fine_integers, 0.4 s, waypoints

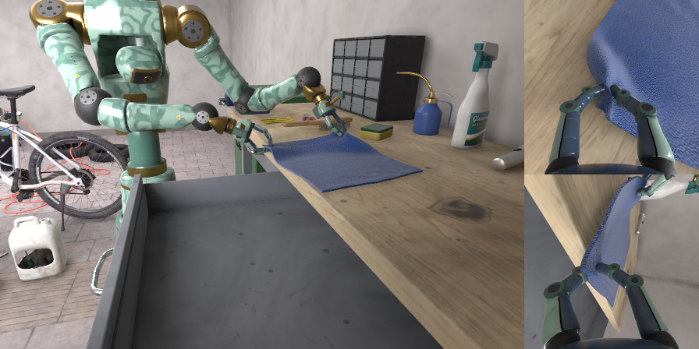R 310 326 946, 22 91 -35, 8 34 94, 1, tips 0 -22 96, 0 -10 92. L 282 522 946, 55 35 -76, 53 -85 0, 2, tips 0 3 97, 0 -10 97. Camera 1056 104 1152, -91 24 -35, 25 97 0
31034,32625,94570,2878,24633,17036,125,0,-2248,9607,0,-1033,9195,28248,52183,94637,-26717,-7657,-9840,230,0,286,9668,0,-1035,9722

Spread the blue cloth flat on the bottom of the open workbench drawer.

34579,31548,102863,3279,24473,16886,0,0,-1370,9395,0,-1702,8741,33004,51116,102618,-26611,-7433,-10292,0,0,-972,9017,0,968,8770
